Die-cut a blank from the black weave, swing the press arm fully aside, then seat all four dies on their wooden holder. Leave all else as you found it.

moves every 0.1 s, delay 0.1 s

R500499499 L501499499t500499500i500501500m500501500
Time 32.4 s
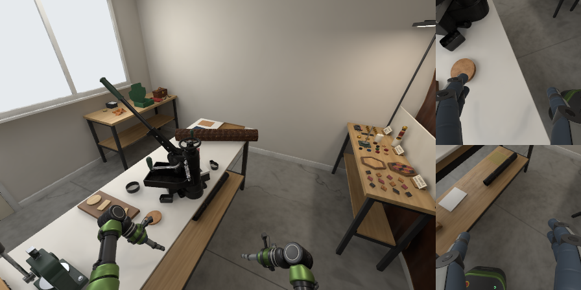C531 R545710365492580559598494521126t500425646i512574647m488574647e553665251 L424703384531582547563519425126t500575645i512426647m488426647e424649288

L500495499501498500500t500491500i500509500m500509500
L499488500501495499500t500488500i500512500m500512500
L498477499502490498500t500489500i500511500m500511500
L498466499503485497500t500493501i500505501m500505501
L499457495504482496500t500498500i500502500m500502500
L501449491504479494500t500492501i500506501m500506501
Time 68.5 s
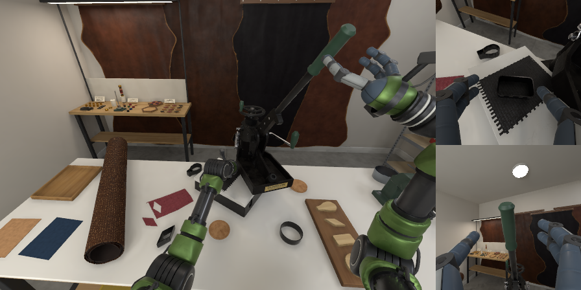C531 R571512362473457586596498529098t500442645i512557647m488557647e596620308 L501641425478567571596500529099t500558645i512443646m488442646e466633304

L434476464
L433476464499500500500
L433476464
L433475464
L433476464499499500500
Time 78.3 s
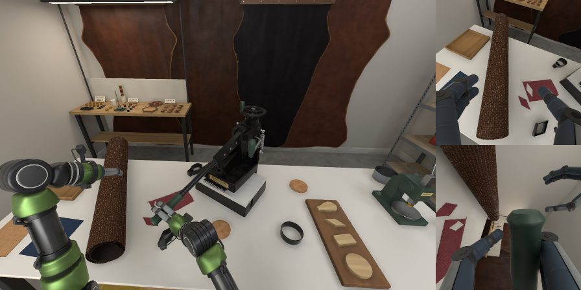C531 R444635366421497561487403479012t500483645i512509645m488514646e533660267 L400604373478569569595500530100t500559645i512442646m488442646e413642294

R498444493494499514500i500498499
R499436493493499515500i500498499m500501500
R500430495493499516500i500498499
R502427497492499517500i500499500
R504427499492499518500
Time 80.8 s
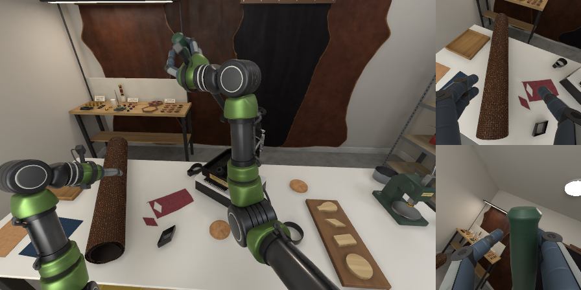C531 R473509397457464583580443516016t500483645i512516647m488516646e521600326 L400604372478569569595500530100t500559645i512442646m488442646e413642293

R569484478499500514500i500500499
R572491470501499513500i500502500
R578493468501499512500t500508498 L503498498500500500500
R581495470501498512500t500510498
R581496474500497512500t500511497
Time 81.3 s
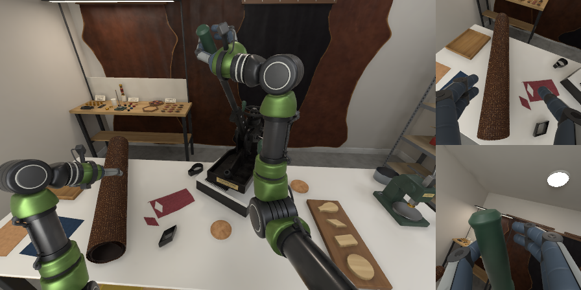C531 R498502391465459584590459517022t500476647i512515646m488516646e538602330 L400604372479569569595500530100t500559645i512442646m488442646e414642293

R580498478499497512500t500510497
R578498483498497512500t500508498
R579499487497496512500t500507499
R580499491496496512500
R582499496495496513500
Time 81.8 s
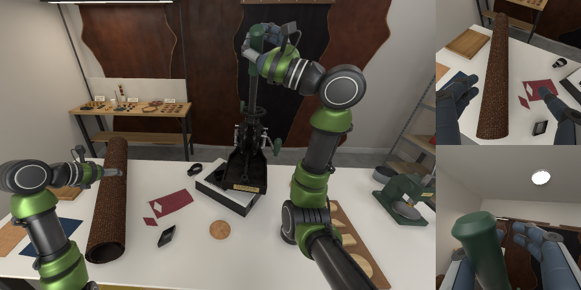C531 R526501383469455584594474521014t500485645i512516646m488516646e559607329 L400604372479569569595500530100t500559645i512442646m488442646e413642293

R583499502494496513500t500503499
R583499508493496513500
R582499513493496512500t500502500 L502499500
R581500518492496512500
R579501522491495512500t500501500
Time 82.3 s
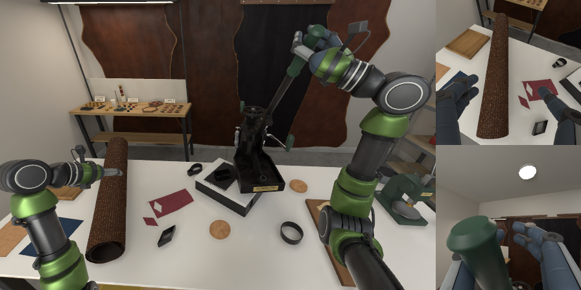C531 R555501383472456585596491527013t500485645i512516646m488516646e582608324 L400604373479569569595500530100t500559645i512442646m488442646e413642294

R578501526490495512500t500501500
R575501531489495512500
R572501534489495511500t500500501
R563501533490495509500
R554501530492494507500
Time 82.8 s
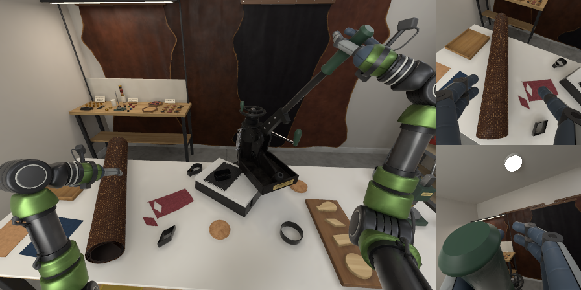C531 R583502392473463589594510533014t500484645i512516646m488516646e597603319 L400604373479569569595500530100t500559645i512442646m488442646e412642294

R544500527494494505500
R536500525495493504500t500500499
R530500522496493503500
R526500519497493502500
R519499513
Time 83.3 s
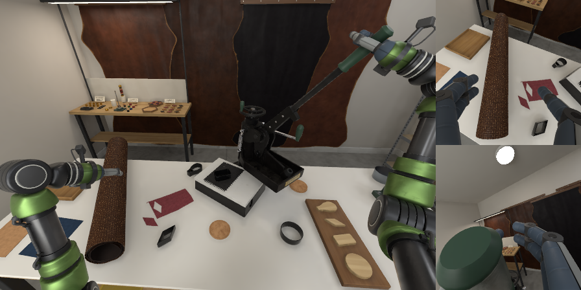C531 R601502404467468589589520540015t500483645i512516646m488516646e605590318 L400604373479569569595500530100t500559645i512442646m488442646e412642294

hold
hold
hold
R510501506
Rt500504499
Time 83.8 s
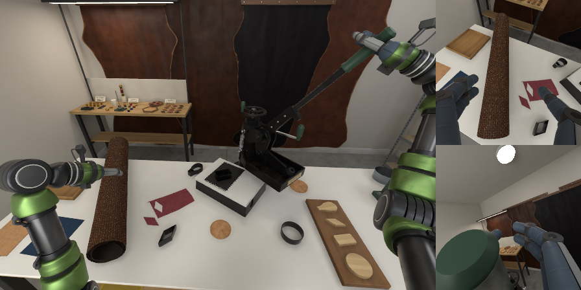C531 R603502405466468588589520542018t500480646i512516646m488516646e607590318 L400604373479569569595500530100t500559645i512442646m488442646e413642295

R508501506t500499499i500506500m500506500
R504500504498500500500t500489500i500514500m500514500
R499500500498502500500t500478500i500522500m500522500
R495501493498503500500t500472499i500523500m500523500
R494503483499503500500t500476498m500517500
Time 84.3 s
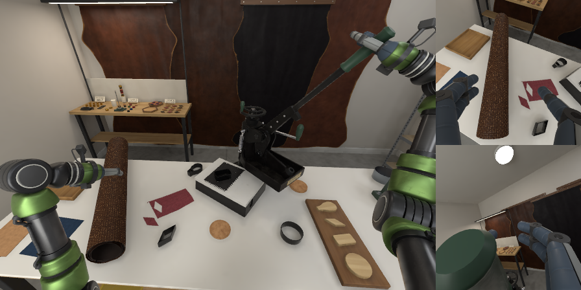C531 R603502405468468589590520540041t500469645i512527646m488527647e606590318 L400604373479569569595500530100t500559645i512442646m488442646e413642295

R498507467499503500500t500483498i500509500
R505510452t500499500
R511514442t500507501
R513519439500501500500
R502527447498501499500t500506501
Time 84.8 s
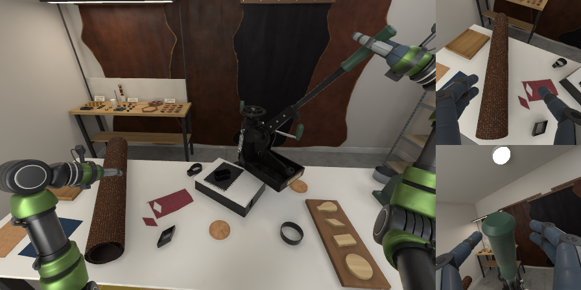C531 R603505393471470591591521536077t500449644i512543646m488544647e607599312 L400604372479569569595500530100t500559645i512442646m488442646e412642293

R487535457496502499500
R468542471493502498500
R455547482492503497500
R447548489491503497500
R444549492490503497500
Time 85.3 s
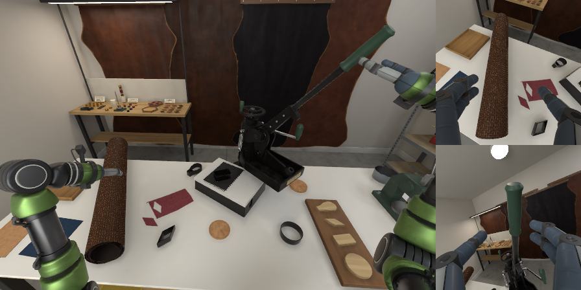C531 R597520378474475593592522532072t500455645i512544646m488544647e606616305 L399604372479569569595500530100t500559645i512442646m488442646e412642294

R445549493490503497500
R445550493490503497500
R445550494490503496500
R445549494490504496500
R444549494489504497500
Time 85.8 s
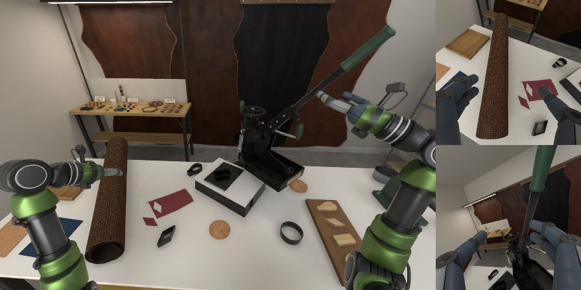C531 R576540376478489597595522524072t500455645i512544646m488544647e591631303 L399604372479569569595500530100t500559645i512442646m488442646e412642294

R444549494489504497500
R445549494489503497500
R445549494490503497500
R446549493490503497500
R445550493490503497500
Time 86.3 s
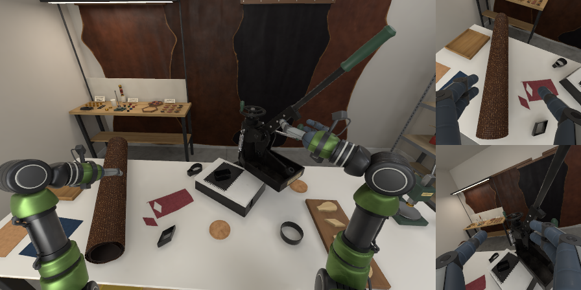C531 R555560375483504598597521516072t500455645i512544646m488544647e573643299 L400604372479569569595500530100t500559645i512442646m488442646e412642294

R446550493490504497500
R446550493490504497500
R446550493490504497500
R446550492490503497500
R446550492490503497500
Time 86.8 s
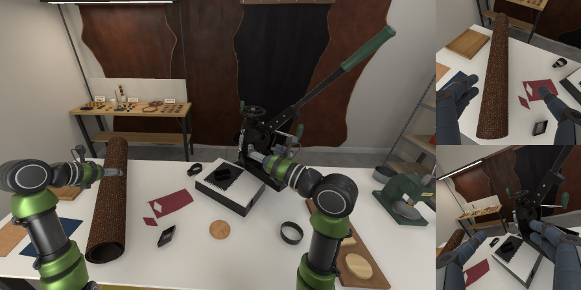C531 R533580373489517598598519508072t500455645i512544646m488544647e555653288 L400604372479569569595500530100t500559645i512442646m488442646e413642294

R446550492490503497500
R446550492490503497500
R446550492490504497500
R446550491490504497500
R446550491490504497500
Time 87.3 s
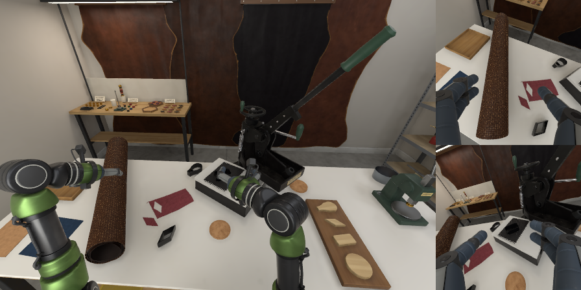C531 R512600371494531595599515501072t500455645i512544646m488544647e544659275 L400604373479569569595500530100t500559645i512442646m488442646e413642294

R447550491490503497500
R447550491491503497500
R447550491491503497500
R447550491490503497500
R447551490490503498500
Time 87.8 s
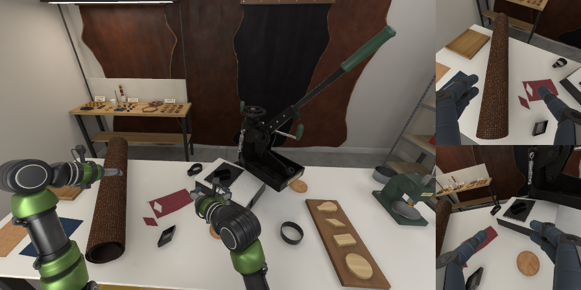C531 R489622368501545589599510493072t500455645i512544646m488544647e537661265 L400604373479569569595500530100t500559645i512442646m488442646e413642294

R448551490490504498500
R448551490490504498500
R448551491490504497500
R448551491491503497500
R449551490491503497500
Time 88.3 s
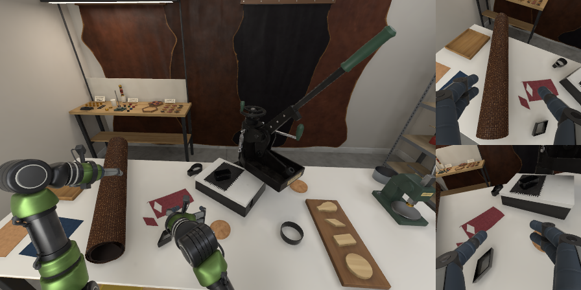C531 R470641365507555583599506487072t500455645i512544646m488544647e532660264 L400604373479569569595500530100t500559645i512442646m488442646e413642294

R451549490491503498500
R454545491491503498500
R462538492493502499500
R471529494494501499500
R483517496
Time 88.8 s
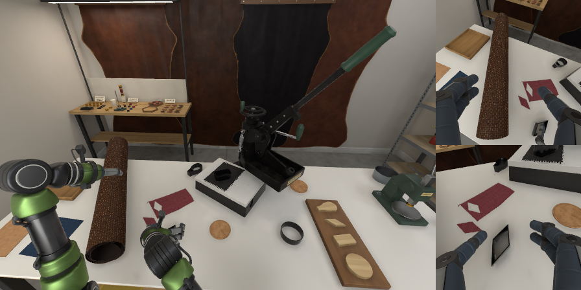C531 R451660362513564575598501482072t500455645i512544646m488544647e523657266 L400604373479569569595500530100t500559645i512442646m488442646e413642294

R492508497
R498502498499500500500
hold
hold
hold
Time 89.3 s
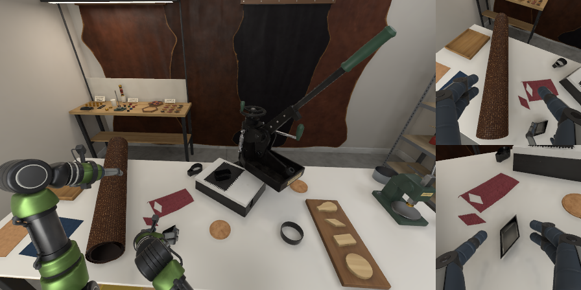C531 R447665362514567573598500482072t500455645i512544646m488544647e520656267 L400604373479569569595500530100t500559645i512442646m488442646e413642294

hold
hold
R503499500
R504499500
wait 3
R501500499t500501500i500499500m500499500
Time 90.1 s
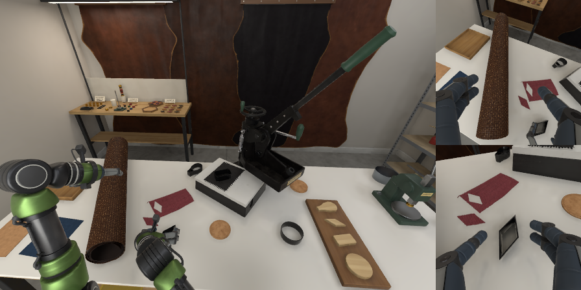C531 R447665362514567573598500482072t500455645i512544646m488544647e521657267 L400604373479569569595500530100t500559645i512442646m488442646e413642294

R501506501t500505500i500495500m500495500
R502512503500498500500
R502519504t500505500i500495500m500495500
R502522504t500505500i500495500m500495500
R502522503t500505500i500495500m500495500
R501519501t500505500i500495500m500495500
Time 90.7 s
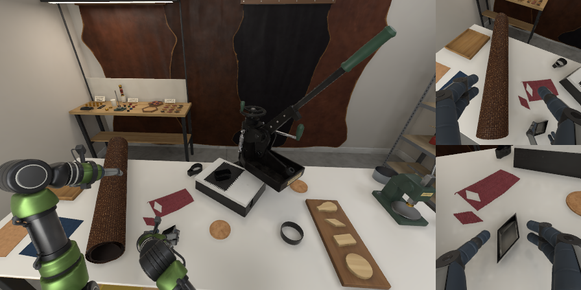C531 R447670363513567573599499483060t500461645i512538647m488538647e522657267 L400604373479569569595500530100t500559645i512442646m488442646e413642294

R501513500t500505500i500495500m500495500
Rt500505500i500495500m500495500
Rt500505500i500495500m500495500
Rt500505500i500495500m500495500
Rt500505500i500495500m500495500
